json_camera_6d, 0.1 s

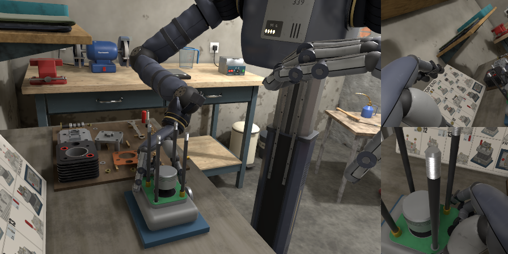R -70 127 658, 15 98 -15, -91 8 -40, 65, tips 15 -7 124, 15 101 125, 7 43 74, -10 40 64, -22 39 59. L 131 -3 298, -57 53 63, 56 81 -18, 96, tips 15 12 123, 21 -106 124, 4 -106 125, -13 -107 122, -28 -104 102. Base. Camera 1286, 7 -93 -36
{"right": {"position": [-0.070, 0.127, 0.658], "rotation": [0.378, -0.197, -0.905, -0.914, 0.077, -0.399], "gripper": 0.065, "thumb": [0.015, -0.007, 0.124], "index": [0.015, 0.101, 0.125], "middle": [0.007, 0.043, 0.074], "ring": [-0.010, 0.040, 0.064], "little": [-0.022, 0.039, 0.059]}, "left": {"position": [0.131, -0.003, 0.298], "rotation": [0.609, -0.248, 0.754, 0.556, 0.811, -0.182], "gripper": 0.096, "thumb": [0.015, 0.012, 0.123], "index": [0.021, -0.106, 0.124], "middle": [0.004, -0.106, 0.125], "ring": [-0.013, -0.107, 0.122], "little": [-0.028, -0.104, 0.102]}, "base": [0.000, 0.000, 0.000]}

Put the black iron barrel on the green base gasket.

{"right": {"position": [-0.070, 0.124, 0.658], "rotation": [0.378, -0.197, -0.905, -0.914, 0.077, -0.399], "gripper": 0.065, "thumb": [0.015, -0.008, 0.124], "index": [0.015, 0.100, 0.125], "middle": [0.007, 0.043, 0.074], "ring": [-0.010, 0.040, 0.065], "little": [-0.022, 0.039, 0.059]}, "left": {"position": [0.131, -0.003, 0.298], "rotation": [0.609, -0.248, 0.754, 0.556, 0.811, -0.182], "gripper": 0.096, "thumb": [0.015, 0.012, 0.123], "index": [0.021, -0.106, 0.124], "middle": [0.004, -0.106, 0.125], "ring": [-0.013, -0.107, 0.122], "little": [-0.028, -0.104, 0.102]}, "base": [0.000, 0.000, 0.000]}
